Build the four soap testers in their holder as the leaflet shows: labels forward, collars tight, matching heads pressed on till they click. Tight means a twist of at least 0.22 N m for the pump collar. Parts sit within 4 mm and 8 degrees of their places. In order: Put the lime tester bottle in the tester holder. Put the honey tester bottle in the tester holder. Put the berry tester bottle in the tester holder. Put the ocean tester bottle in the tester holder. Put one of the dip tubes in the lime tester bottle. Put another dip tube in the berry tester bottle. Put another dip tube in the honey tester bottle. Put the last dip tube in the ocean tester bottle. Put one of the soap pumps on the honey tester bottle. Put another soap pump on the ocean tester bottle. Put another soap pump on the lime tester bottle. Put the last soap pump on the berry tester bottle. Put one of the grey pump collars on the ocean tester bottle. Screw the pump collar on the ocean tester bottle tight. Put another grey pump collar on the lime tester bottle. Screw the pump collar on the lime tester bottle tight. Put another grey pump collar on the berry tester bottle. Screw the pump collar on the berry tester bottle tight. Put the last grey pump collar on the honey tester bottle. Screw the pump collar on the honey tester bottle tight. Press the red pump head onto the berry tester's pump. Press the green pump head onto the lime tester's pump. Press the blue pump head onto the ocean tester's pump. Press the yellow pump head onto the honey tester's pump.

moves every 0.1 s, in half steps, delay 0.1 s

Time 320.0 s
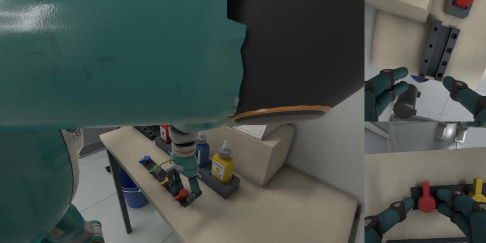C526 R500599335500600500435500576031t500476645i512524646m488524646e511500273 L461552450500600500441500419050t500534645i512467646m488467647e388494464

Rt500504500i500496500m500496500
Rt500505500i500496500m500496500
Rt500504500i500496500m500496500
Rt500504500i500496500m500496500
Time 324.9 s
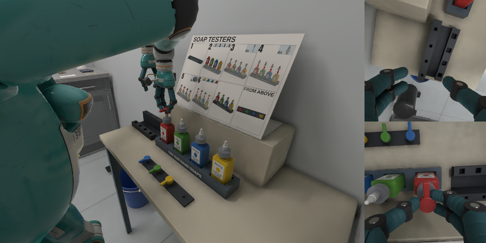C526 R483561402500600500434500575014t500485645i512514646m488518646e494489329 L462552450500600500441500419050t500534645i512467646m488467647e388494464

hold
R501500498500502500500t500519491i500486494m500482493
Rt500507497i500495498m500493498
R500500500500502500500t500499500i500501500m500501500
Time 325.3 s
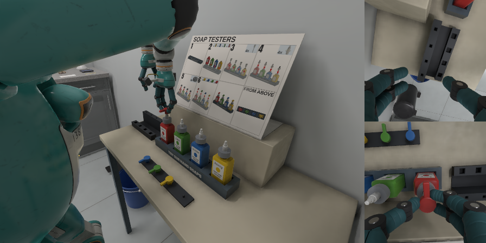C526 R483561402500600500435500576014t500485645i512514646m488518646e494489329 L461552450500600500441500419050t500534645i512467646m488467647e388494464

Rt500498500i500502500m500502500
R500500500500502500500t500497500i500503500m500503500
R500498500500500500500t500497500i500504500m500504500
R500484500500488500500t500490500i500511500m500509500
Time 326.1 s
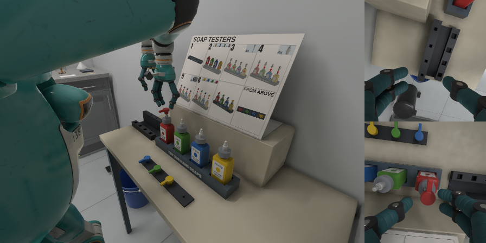C526 R483554401500600500419500559037t500473645i512526646m488528647e495486327 L461552450500600500441500419050t500534645i512467646m488467647e388494464

R499488483500446500500m500499500
R497496473498440499500
R495506464500430500500
R491524447499418502500
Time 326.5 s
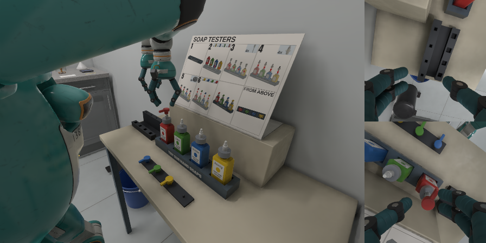C526 R482552396501600500401501517037t500472645i512526646m488527647e497486324 L461552450500600500441500419050t500534645i512467646m488467647e388494464

R489538430499408502500
R488550423499404502500
R489558421500402500500e529526443
R488564426500402500500e525528447
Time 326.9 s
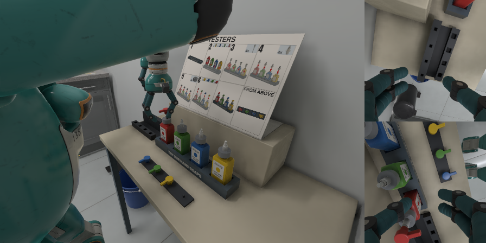C526 R480562381500600500414500449037t500472645i512526646m488527647e504490312 L461552450500600500441500419050t500534645i512467646m488467647e388494464

R487564433499404502500
R490570441499404502500
R493568454500406500500
R493568465499410502500
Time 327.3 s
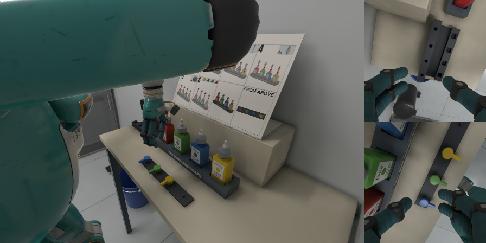C526 R478576367500600500471500404037t500472645i512526646m488527647e509498302 L461552450500600500441500419050t500534645i512467646m488467647e388494464

R495566475499414502500
R499566483500420500500e501530498
R498564490500428500500
R498554496500456500500
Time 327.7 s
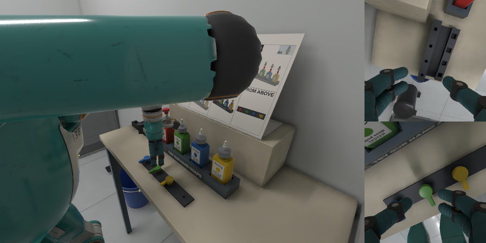C526 R477591362500600500533500406037t500472645i512526646m488527647e510506300 L461552450500600500441500419050t500534645i512467646m488467647e388494464

R498544499500484500500
R500526500
hold
hold
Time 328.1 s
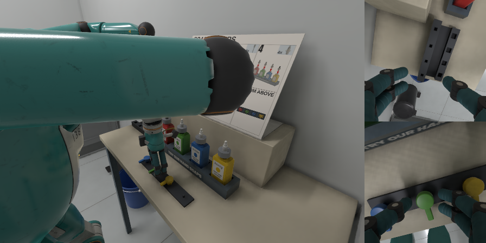C526 R477599361500600499545499411037t500472645i512526646m488527647e509512301 L461552450500600500441500419050t500534645i512467646m488467647e388494464

hold
R505498504
R508498507
R505498507
hold
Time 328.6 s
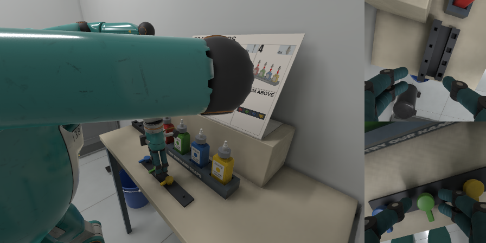C526 R478599362500600500545500411037t500472645i512526646m488527647e509511301 L461552450500600500441500419050t500534645i512467646m488467647e388494464

hold
hold
Rt500505500i500496500m500495500
hold
Ri500496500m500495500
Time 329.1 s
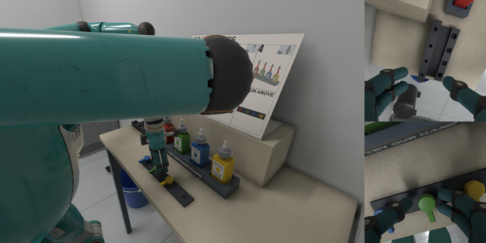C526 R478598363500600500545500411036t500473645i512526646m488526647e509511301 L461552450500600500441500419050t500534645i512467646m488467647e388494464

Rt500505500i500496500m500495500
Rt500505500i500496500m500495500
Ri500496500m500495500
Rt500505500i500496500m500495500
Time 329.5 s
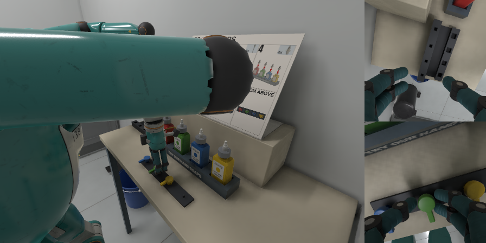C526 R478598362500600500545500411023t500480645i512520646m488519647e509511301 L461552450500600500441500419050t500534645i512467646m488467647e388494464

Rt500505500i500496500m500499500
R500488500t500499500i500496500
R500466500i500496501
R505438504i500496500m500499499
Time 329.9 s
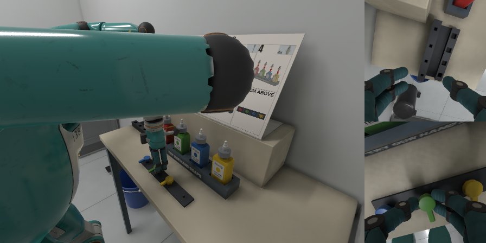C526 R478597362500600500545500411019t500482646i512517646m488519647e509511301 L461552450500600500441500419050t500534645i512467646m488467647e388494464

R509412511502500501500i500495500
R520396520i500494500
R529394531t500505498i500497499m500497499
R541402544t500510497i500495498m500493499e490444515
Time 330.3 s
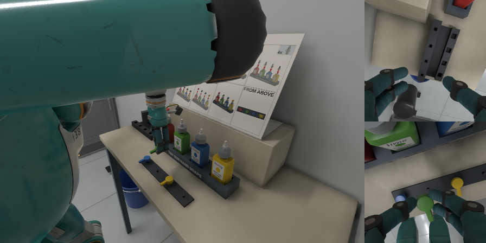C526 R480579365500600501545501411019t500479646i512513647m488518646e510500299 L461552450500600500441500419050t500534645i512467646m488467647e388494464

R554410557t500511496i500495497m500493498
R558422564t500508498m500495499
R558434564t500508497i500494497m500494498
R549460553
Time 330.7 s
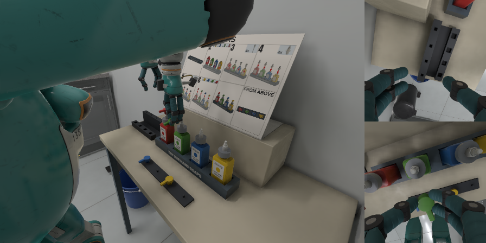C526 R492557378499600500545501411016t500482645i512513647m488517646e507491303 L461552450500600500441500419050t500534645i512467646m488467647e388494464

R532492536t500509497i500493497m500493497
R518508519t500510496m500492497
R508508507t500508497i500494498m500494498
hold
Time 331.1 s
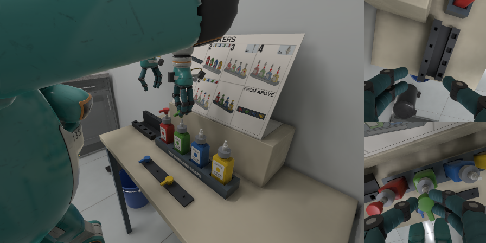C526 R499555384499600500545500411016t500482645i512513646m488516646e505491310 L461552450500600500441500419050t500534645i512467646m488467647e388494464

hold
hold
R500502500500502497500t500512495i500490496m500490496
R500506500501506498500t500516493i500487495m500487495
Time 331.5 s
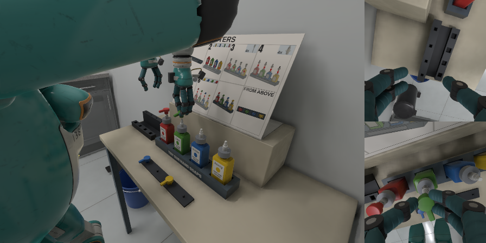C526 R499555385500600500545500411016t500482645i512513646m488516646e505491310 L461552450500600500441500419050t500534645i512467646m488467647e388494464

R500510500500508500500
R501512498499508502500t500516493m500487495
R500512500
R500510500
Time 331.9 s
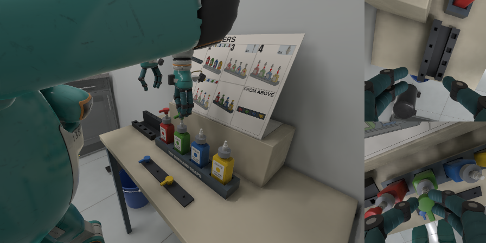C526 R499557385500600500540500408015t500483645i512512646m488516646e505492310 L461552450500600500441500419050t500534645i512467646m488467647e388494464

R498510499
R498512499
R500514500t500518492i500486494m500485494
R500516500t500521491i500484493m500483493
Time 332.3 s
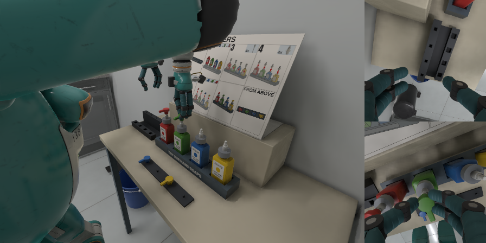C526 R499559385500600500540500408015t500483644i512512646m488516646e505493310 L461552450500600500441500419050t500534645i512467646m488467647e388494464

R498518499t500523490i500482492m500481492
R498520499
hold
hold
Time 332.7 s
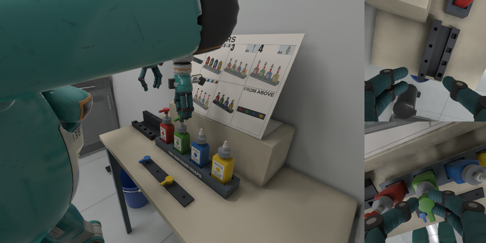C526 R499560385500600500540500408014t500483644i512512646m488516645e505493310 L461553450500600500441500419050t500534645i512467646m488467647e388494464

R498510499
R498504499
R498500499
hold
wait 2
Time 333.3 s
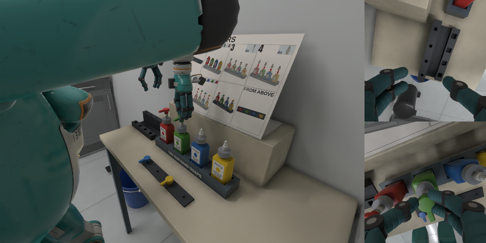C526 R499560385500600500540500408014t500483645i512512646m488516646e505493310 L461552450500600500441500419050t500534645i512467646m488467647e388495464

Rt500520491i500486494m500483493
Rt500512495i500491496m500489496
Rt500504499i500497499m500497499
R500502500500502500500t500499500i500501500m500501500
Rt500498500i500502500m500502500
R500502500500502500500t500497500i500503500m500503500
Rt500496500i500505500m500504500
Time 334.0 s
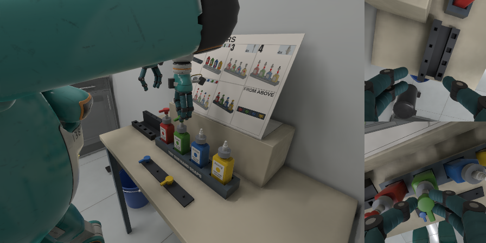C526 R499560384500600500539500408018t500481645i512513646m488517646e505493310 L461552450500600500441500419050t500534645i512467646m488467647e388494464

R497496500t500491500i500514500m500510500
R493476499500496500500t500494500i500512500m500507500
R483462496500490500500i500508500
R447468485500488500500m500501500
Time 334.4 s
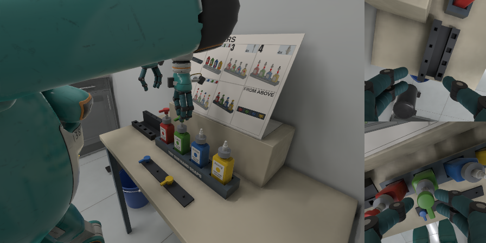C526 R498558384500600500540500408034t500474645i512523646m488525646e505492310 L462552450500600500441500419050t500534645i512467646m488467647e388494464

R409486477500486500500m500500501
R393514473500482500500m500500501
R399544473500482500500e497504513
R423574478500482500500
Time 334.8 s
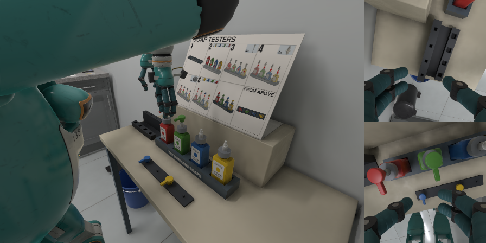C526 R481555380500600500550500413036t500473645i512526646m488526647e505489309 L461552450500600500441500419050t500534645i512467646m488467647e388494464

R448592487499484502500
R465602491500486503500
R480606493502488501500
R488606495500490500500
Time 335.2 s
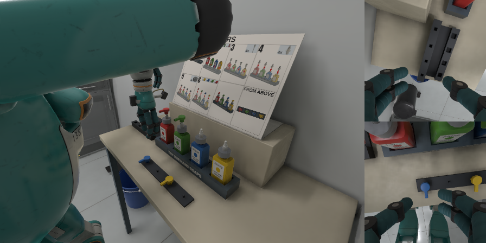C526 R468574377500600500560500420036t500473645i512526646m488526647e505497314 L461552450500600500441500419050t500534645i512467646m488467647e388494464

R493600499500492500500
R497580500500494500500
R498556499
R501528498
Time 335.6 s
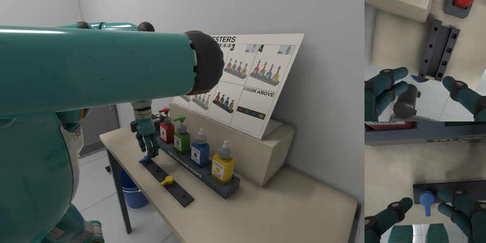C526 R466595376500600500565500424036t500473645i512526646m488526647e504511317 L461552450500600500441500419050t500534645i512467646m488467647e388494464

hold
hold
hold
R498500499
R498498496
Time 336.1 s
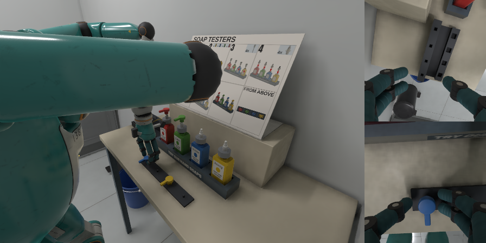C526 R467599376500600500565500424036t500473645i512526646m488526647e504513317 L461552450500600500441500419050t500534645i512467646m488467647e388494464

hold
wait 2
Rt500504501i500496501m500495500
hold
Rt500504500i500496500m500495500
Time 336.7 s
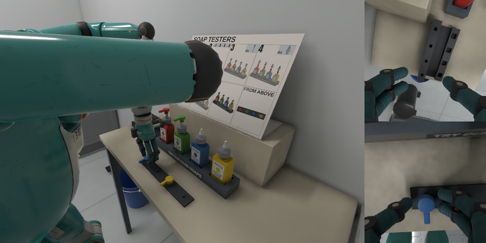C526 R466599376500600500565500424035t500473645i512526646m488525647e504513317 L461552450500600500441500419050t500534645i512467646m488467647e388494464

Rt500506500i500495500m500495500
Rt500506500i500494500m500495500
Rm500495500
Rt500506500i500495500m500494500
